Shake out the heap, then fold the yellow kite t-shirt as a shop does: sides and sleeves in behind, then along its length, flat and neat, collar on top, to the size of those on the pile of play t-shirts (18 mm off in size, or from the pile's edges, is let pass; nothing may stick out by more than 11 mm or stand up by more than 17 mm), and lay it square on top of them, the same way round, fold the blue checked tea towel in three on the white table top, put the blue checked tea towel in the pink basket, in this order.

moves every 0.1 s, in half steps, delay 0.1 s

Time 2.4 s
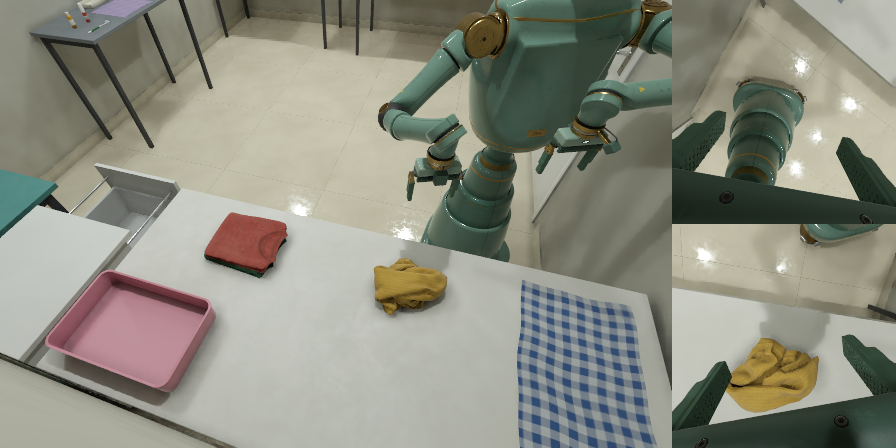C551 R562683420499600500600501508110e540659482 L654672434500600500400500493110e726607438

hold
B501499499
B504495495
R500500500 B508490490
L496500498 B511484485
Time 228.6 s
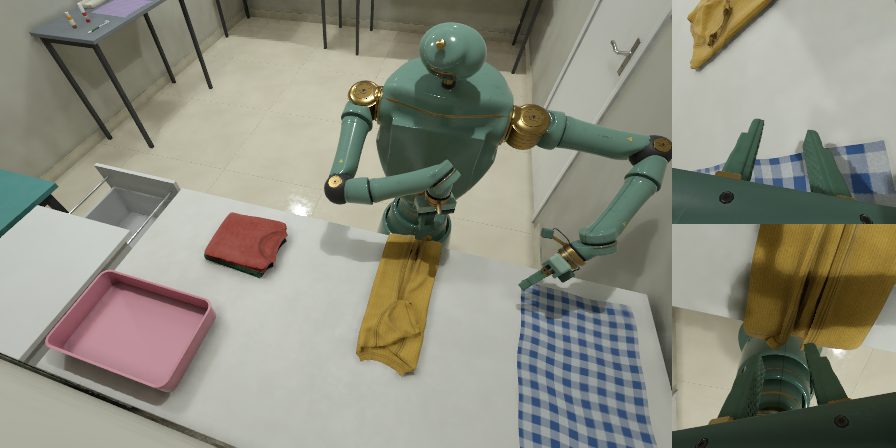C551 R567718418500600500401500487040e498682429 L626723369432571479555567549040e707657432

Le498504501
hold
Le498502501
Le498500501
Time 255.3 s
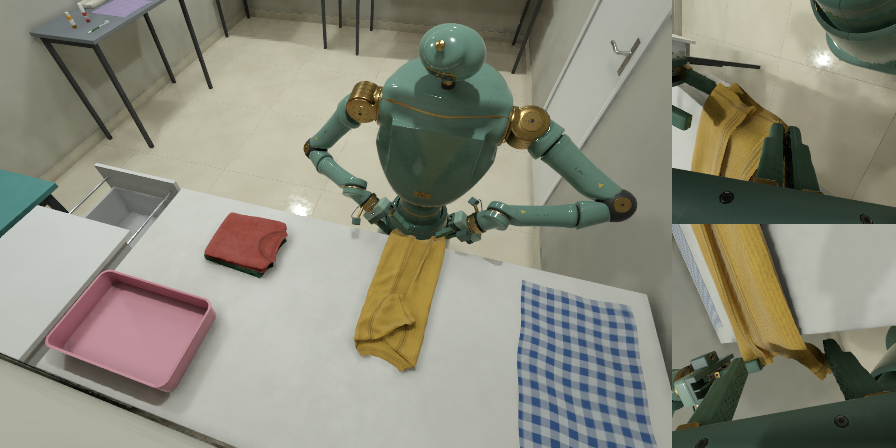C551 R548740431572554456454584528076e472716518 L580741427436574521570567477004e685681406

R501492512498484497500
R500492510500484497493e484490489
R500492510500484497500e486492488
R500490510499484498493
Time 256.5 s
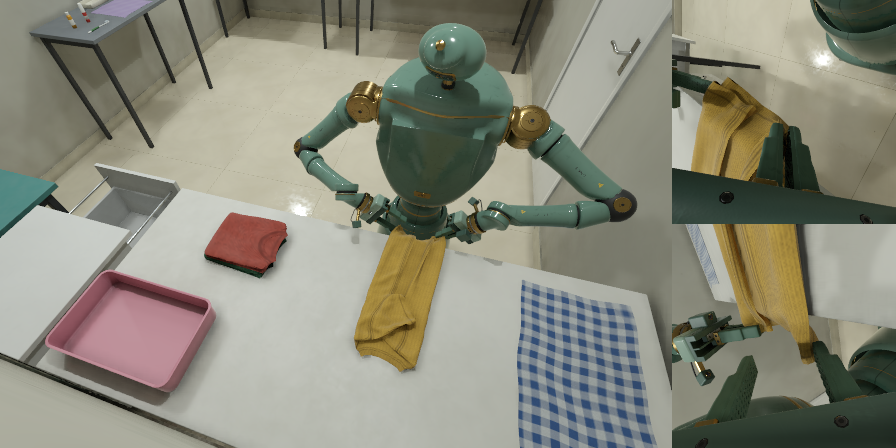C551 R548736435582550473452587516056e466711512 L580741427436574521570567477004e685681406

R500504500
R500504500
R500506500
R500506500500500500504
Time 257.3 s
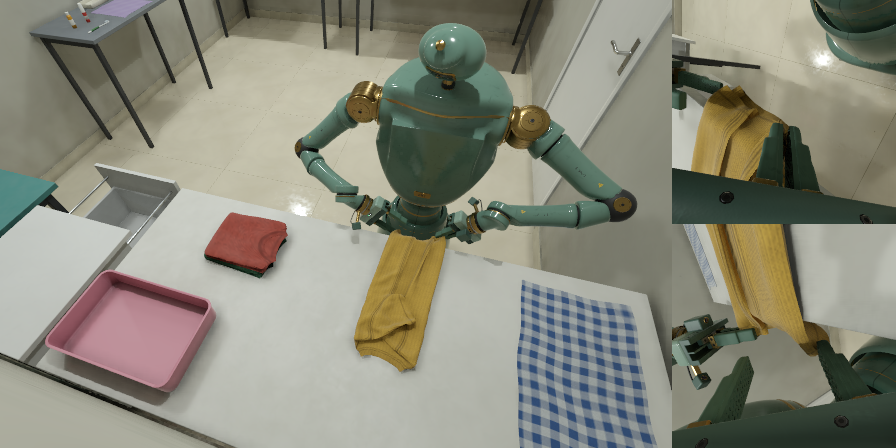C551 R548739435582550472453587516064e466712513 L580741427436574521570567477004e685681406

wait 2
R503500498499502498505
R504500495499506498503
R506500491499508498500
R507500490499508498500
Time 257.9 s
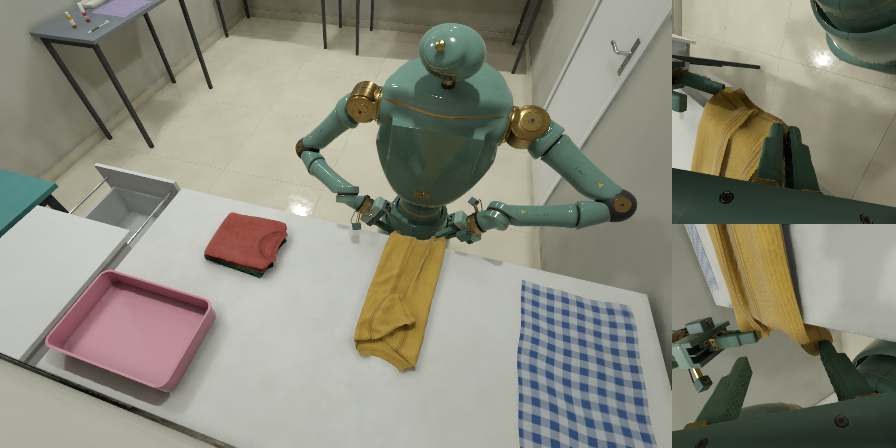C551 R549739434582549469454587517067e468713513 L580741427436574521570567477004e685681406

R507500490499508498500
R507500490499508498500
R508500491499506498500
R508502491500506497503
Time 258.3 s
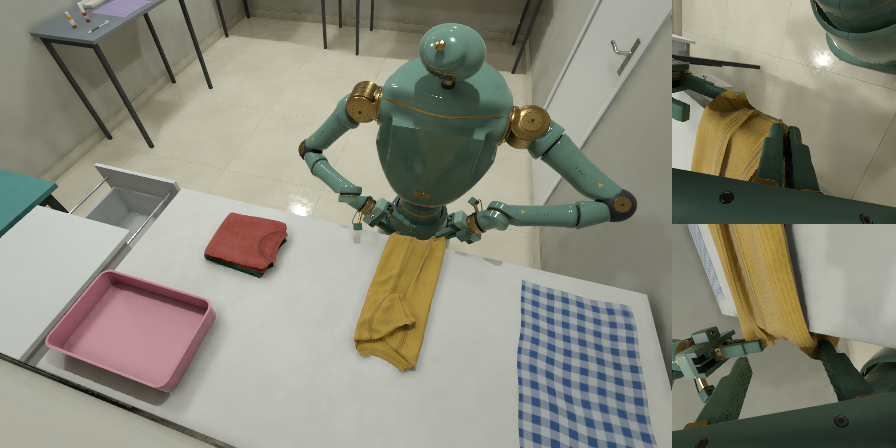C551 R550739431580548465456588519067e470715514 L580741427436574521570567477004e685681406

R506502491500508497500
R504500492499508498500
hold
hold
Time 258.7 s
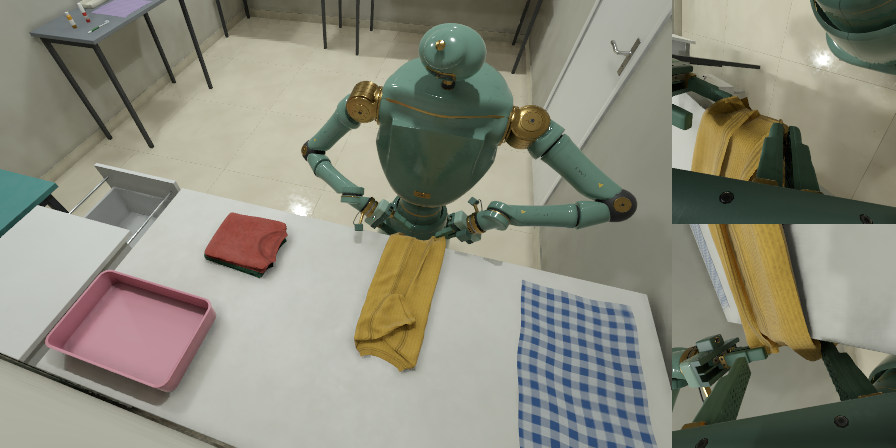C551 R551740430579547461458588521070e473717514 L580741427436574521570567477004e685681406

hold
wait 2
R496502501501508502505
R492506499502516503510
R489506498501518502500
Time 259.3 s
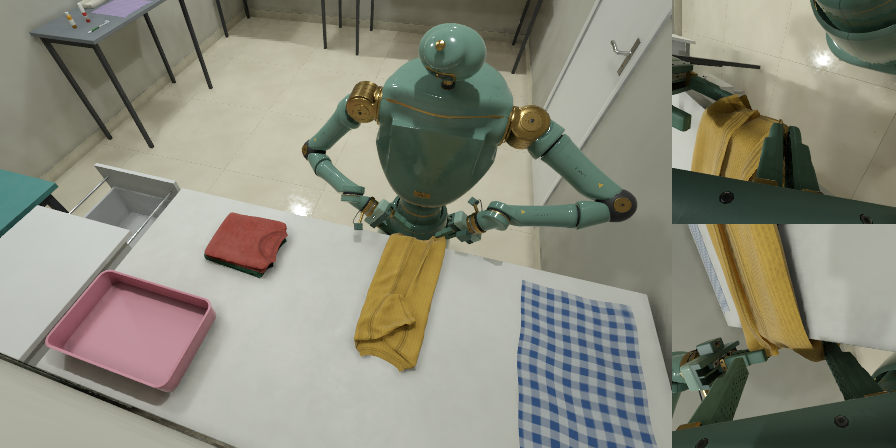C551 R550740430576548457458588524080e474717517 L580741427436574521570567477004e685681406

R487508500501520502505
R484510499502520503500
R483510500502518503505
R483512500501518502500
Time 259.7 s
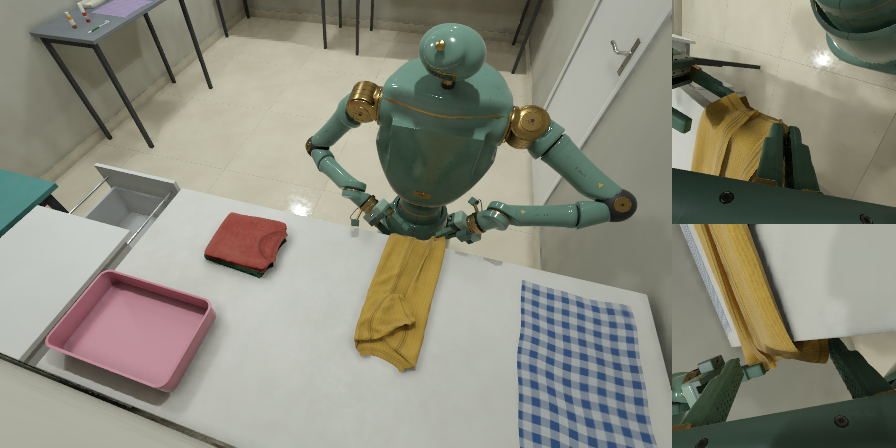C551 R547742430569550447461587531090e477717523 L580741427436574521570567477004e685681406

R483512500501520502505
R486510501502520503500e535508534
R486508501502518503505e538508531
R484508499502518503500
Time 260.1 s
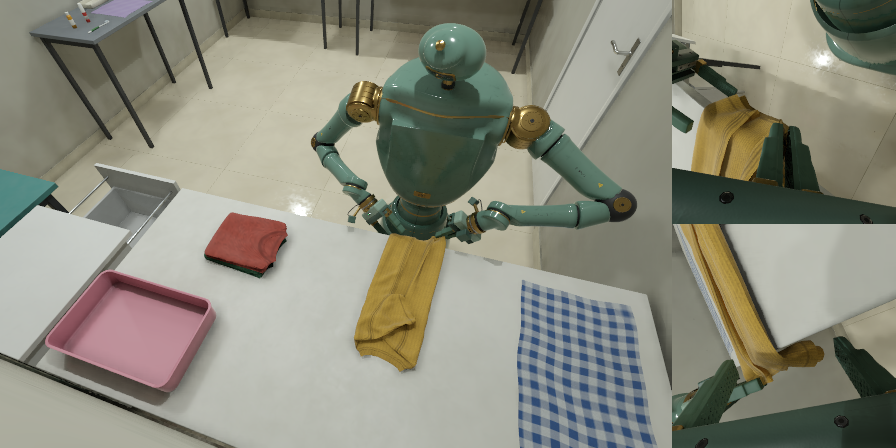C551 R544745430560552439464586537100e483718530 L580741427436574521570567477004e685681406

R487506500501518502500
R494504499501512502500
hold
hold
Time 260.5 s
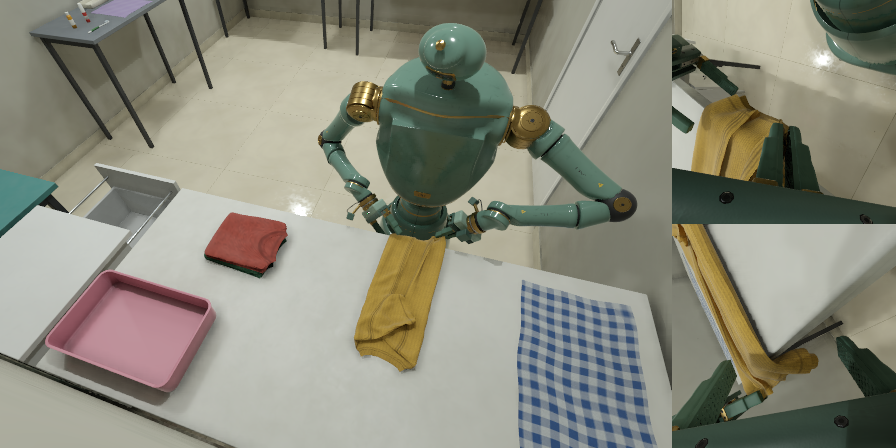C551 R542746430554553435466585541100e488719534 L580741427436574521570567477004e685681406

hold
R507502500497500500504
R513506498495502496507
R516506495495502496500
R516504495495502496503
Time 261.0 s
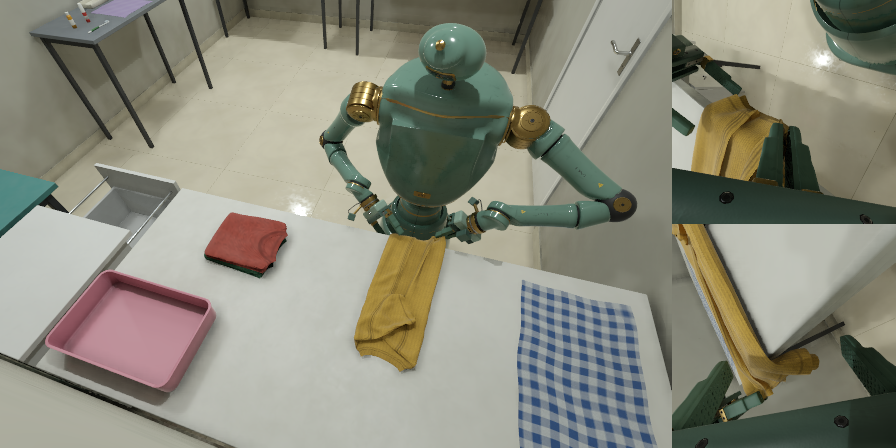C551 R544747429554551433468586539107e491720534 L580741427436574521570567477004e685681406

R518504494495502496500
R518504494496502495500
R520502490
R520500487
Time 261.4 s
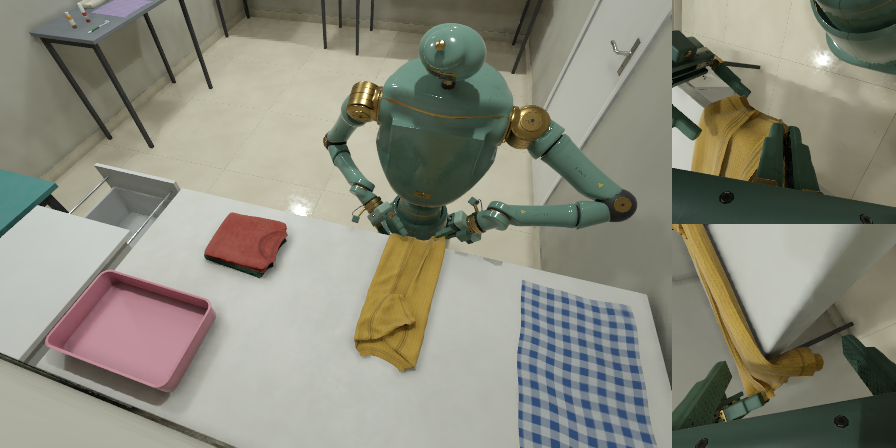C551 R548748428555547431471588537110e494722534 L580741427436574521570567477004e685681406

R522500486
R522502486
R519500486e526514488
R512498489e520510490
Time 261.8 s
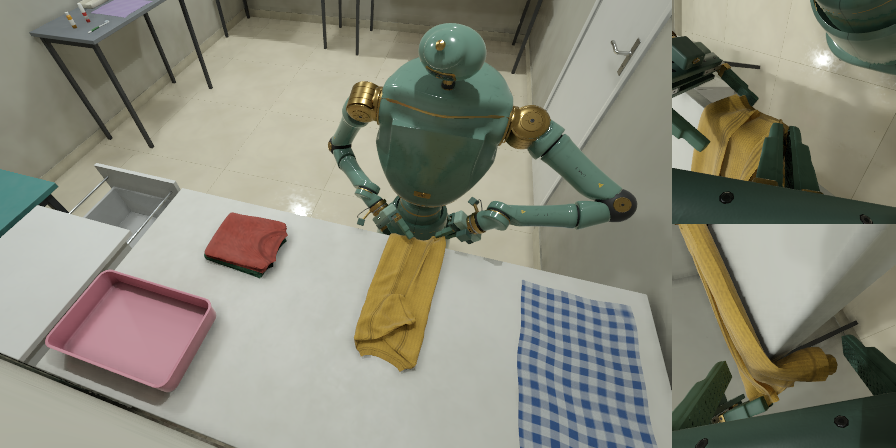C551 R553748425555547431471588537110e500725531 L580741427436574521570567477004e685681406

R506496495498498501500e508504494
R503492500
R501486502500498500500
R500482503
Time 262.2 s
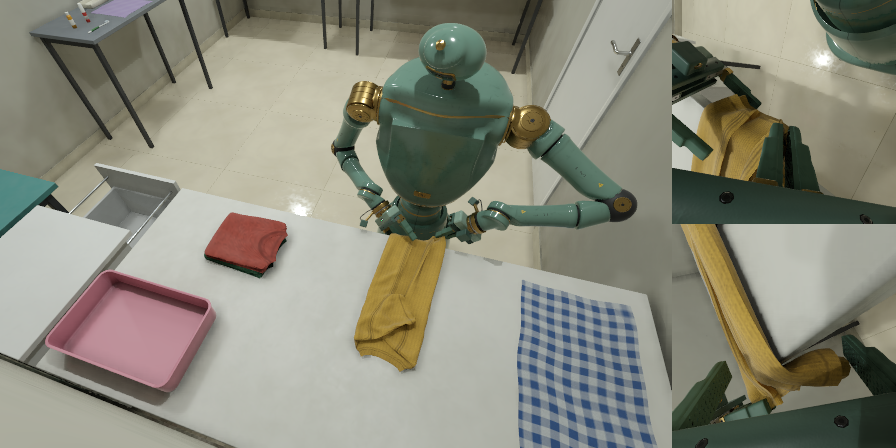C551 R554747424556547431470588536110e501725530 L580741427436574521570567477004e685681406

R498486501
R500496500
hold
hold
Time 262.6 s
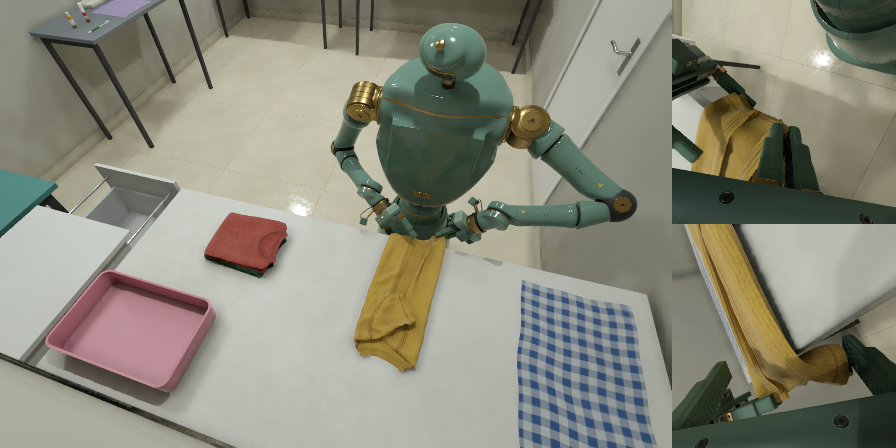C551 R554745424556547432470588536110e500725529 L580741427436574521570567477004e685681406

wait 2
R502492506500494500500
R504486512500488500495
R505486514500488500500
R506488515500488500495
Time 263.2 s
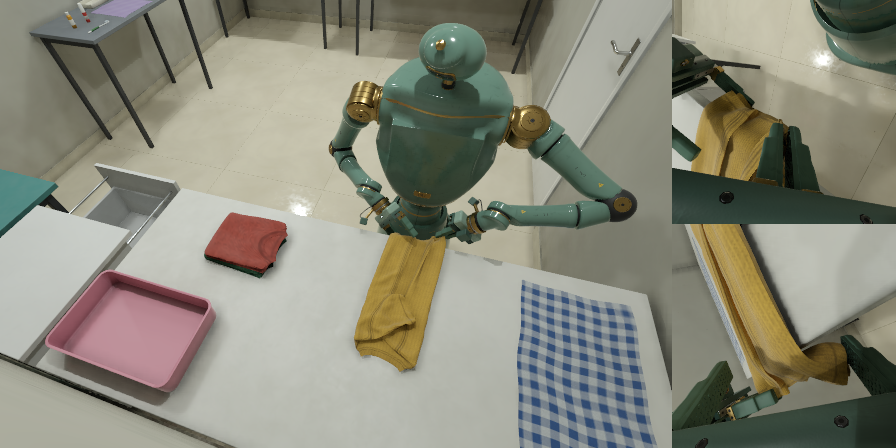C551 R554743425559547435468588535105e496725528 L580741427436574521570567477004e685681406

R506488515500484500500
R506488515499482498494
R505490514499482498500
R506490515500482500494e465492479
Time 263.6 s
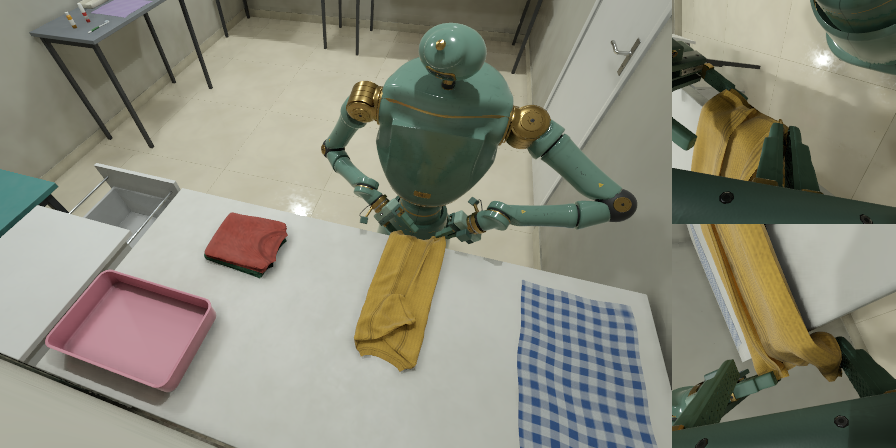C551 R556741428566547442465588531094e488723525 L580741427436574521570567477004e685681406

R505490514500480500500e466492478
R504490515500480500492
R502490513500480500500
R501490512500480500491
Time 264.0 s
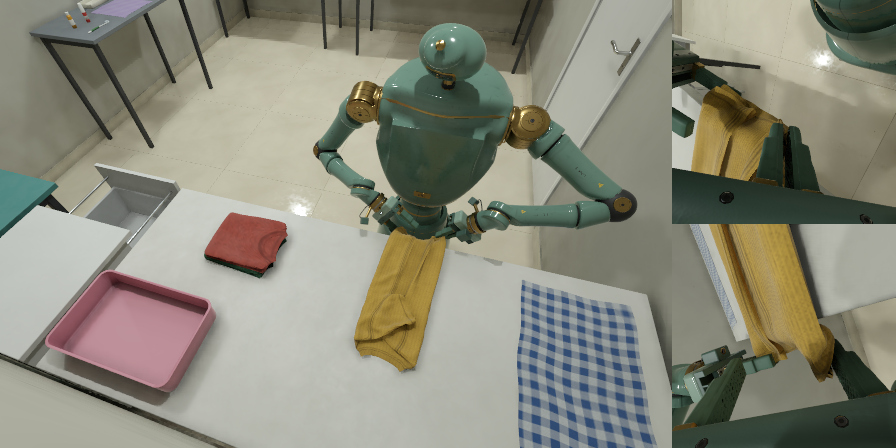C551 R557739431574547452461588526080e480720520 L580741427436574521570567477004e685681406

R498492511500482500500
R498492511500482500491
R497490510500480500500
R497492510500482500500
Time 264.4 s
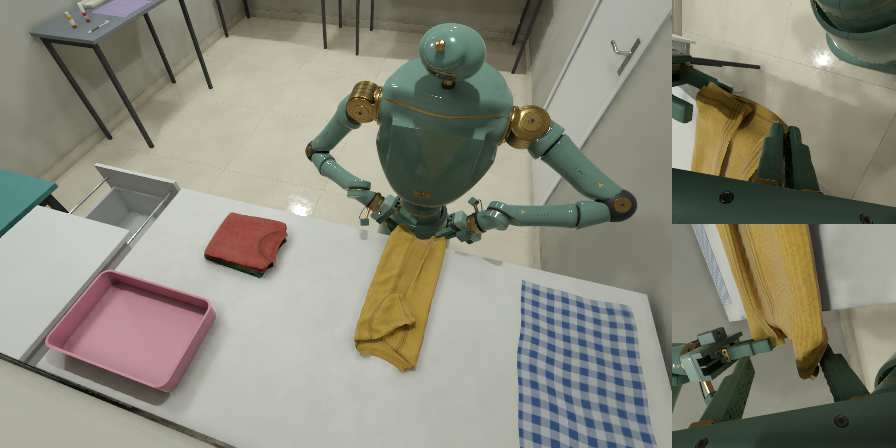C551 R556737433580547462458588520062e473717514 L580741427436574521570567477004e685681406

R498496507500490500500
R498498504500496500500
hold
hold
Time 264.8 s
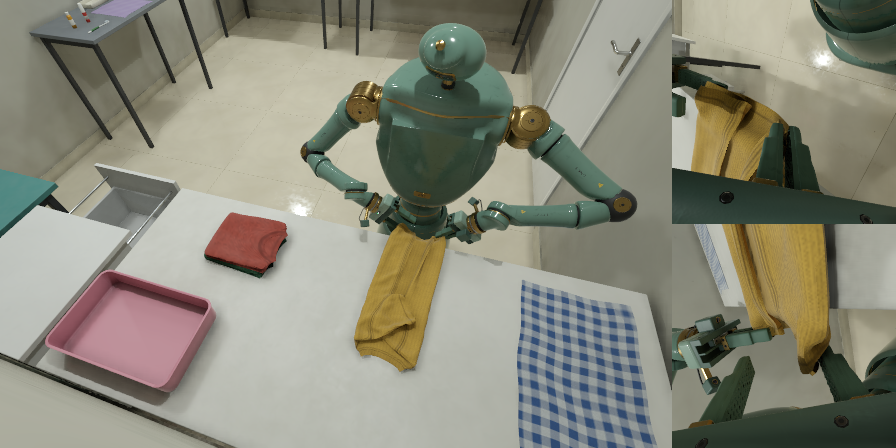C551 R556736434582547468456588517062e471716512 L580741427436574521570567477004e685681406

hold
hold
R497504502500498500488
R492508506500496500475
R490510507500496500500
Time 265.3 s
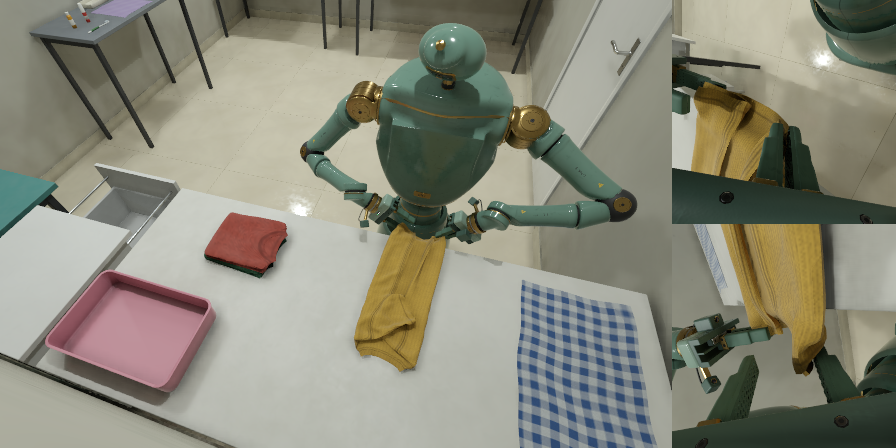C551 R555737435583547469456588516037e471716513 L580741427436574521570567477004e685681406

R492510506500496500487
R494508505500496500500
R494508505500496500493
R494506505500496500500
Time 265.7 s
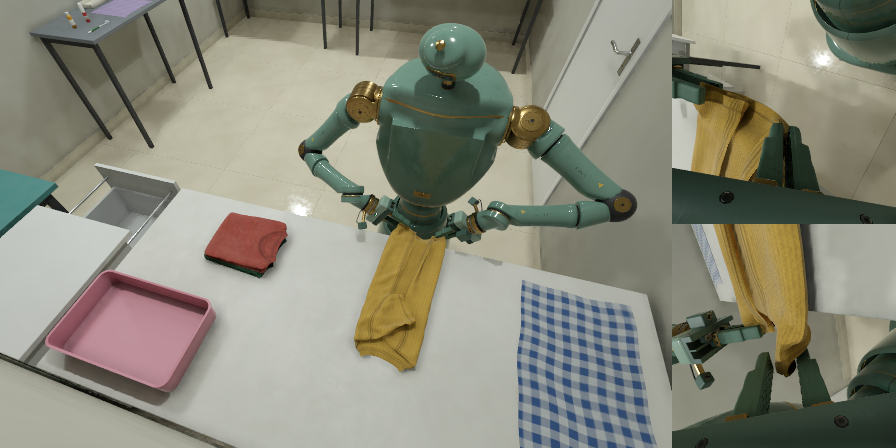C551 R553739436584547471456588515017e469714513 L580741427436574521570567477004e685681406

R494506505500498500492
R494506505
R492506503500500500497
R494504502
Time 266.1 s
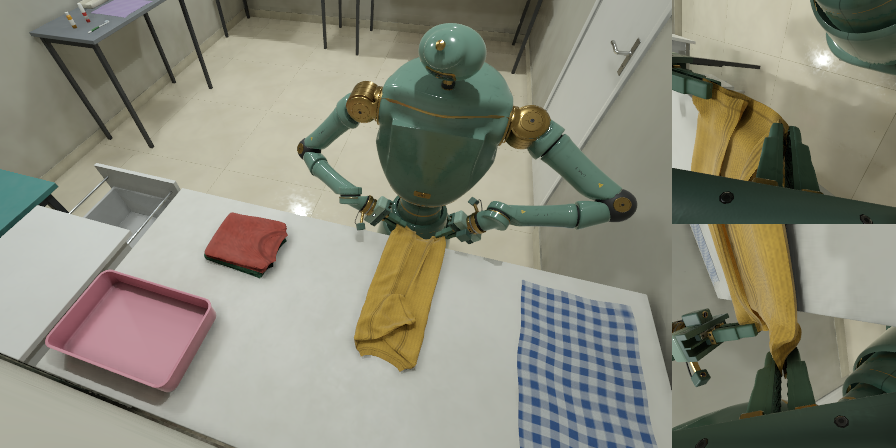C551 R552740436584547472456588515004e468713514 L580741427436574521570567477004e685681406

R497502502
hold
hold
R500500500500500500490
hold
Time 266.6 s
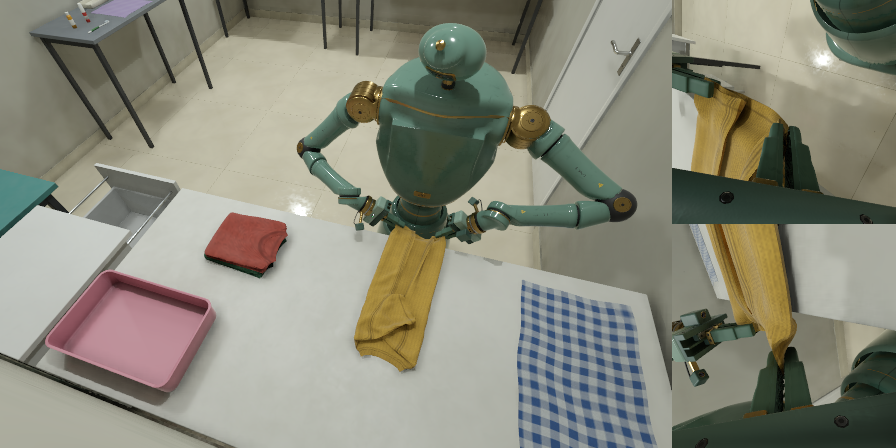C551 R551741437584547472456588515004e468713514 L580741427436574521570567477004e685681406

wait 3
R498500501
hold
hold
R500498503 L500498503502500506500
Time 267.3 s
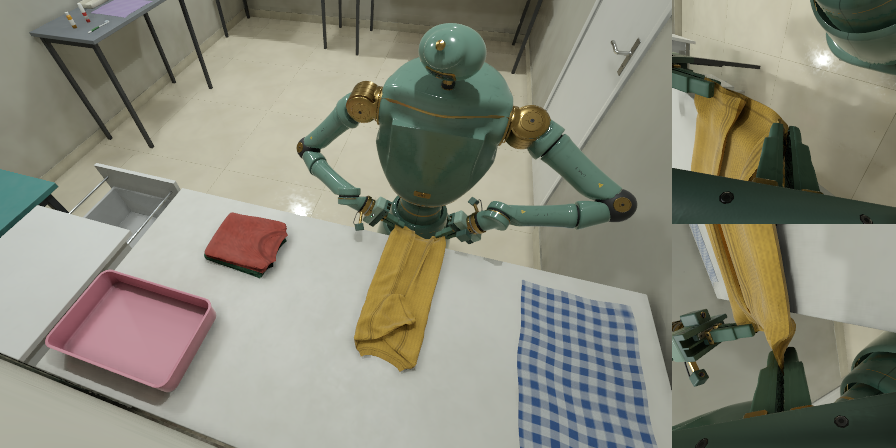C551 R551741437584547472456588515004e468713514 L580741427436574521570567477004e685681406

L498496504504500512500
R497496502 L498494504505500514500
R492494503 L497492502505500514500
R489492506 L497492502504500515500
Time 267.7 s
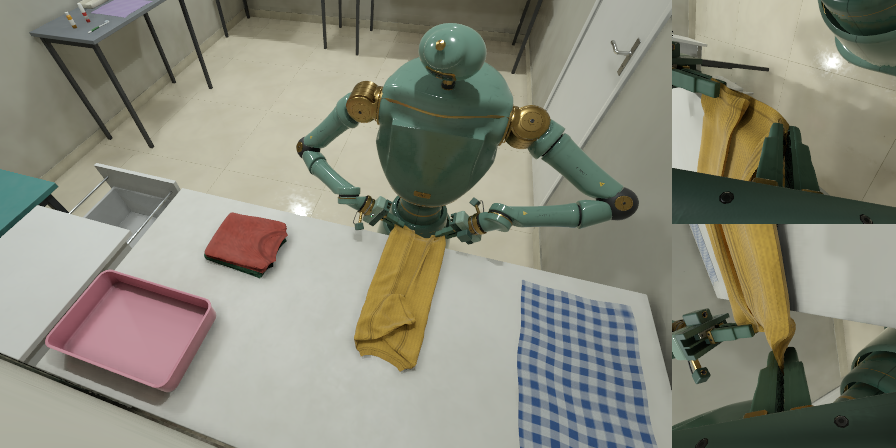C551 R550740437584547472456588515004e467712515 L580740428431568524565573479004e687680408

R489490506 L498490501504500515500
R488488507 L498490504506500515500
R488488507 L498490504505500514500
R491492504 L498494501502500509500
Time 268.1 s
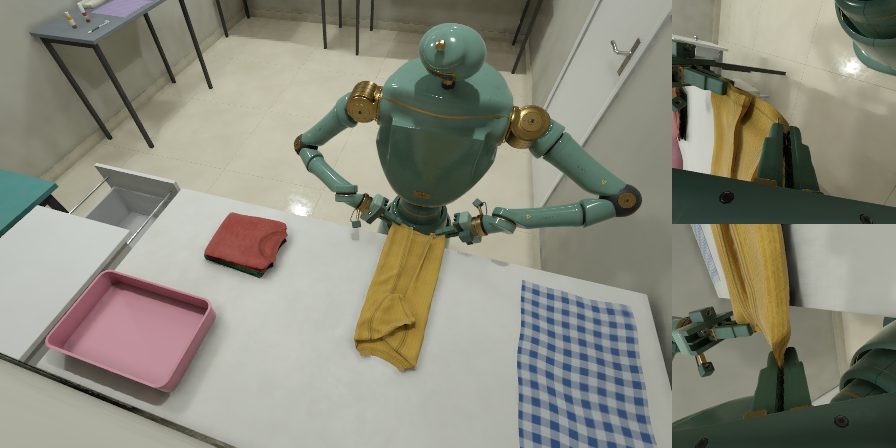C551 R547738438584547472456588515004e464709516 L579738428423558526556581482004e689679410

hold
hold
hold
hold
R499488498513508498500 L499486498512492499500
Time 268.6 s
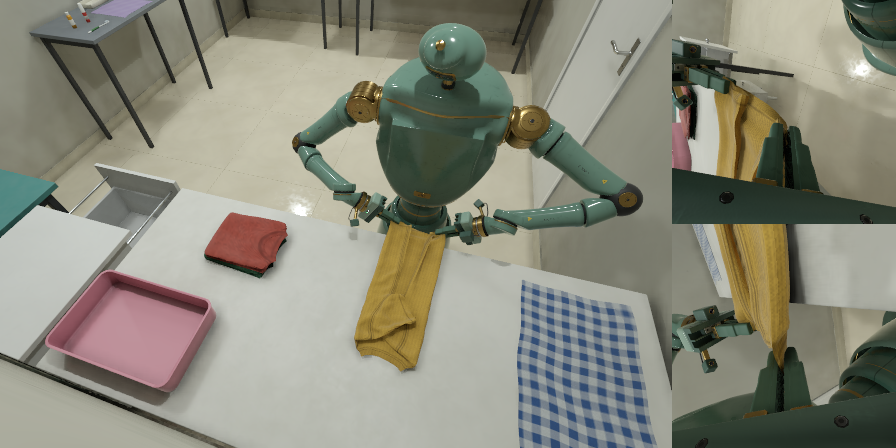C551 R547738439584547472456588515004e464709516 L579738428422558526555582482004e689679410

R496476495526516495500 L496474495524484495500
R495472494529518496500 L497468492528484494500
R497472492529520496500e492496489 L494468492529484496500
R497468492531520495500e493496488 L494466492529482496500
